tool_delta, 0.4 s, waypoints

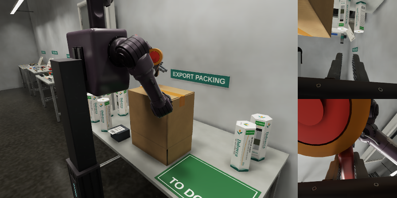R -34 42 1236, 12 -13 98, -80 58 17, 22. L 110 215 1316, 65 42 -63, 70 0 72, 20. Base. Camera 725, -1 32 95, 100 3 0

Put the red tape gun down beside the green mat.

R578393438487505509478 L500500501 B500500500
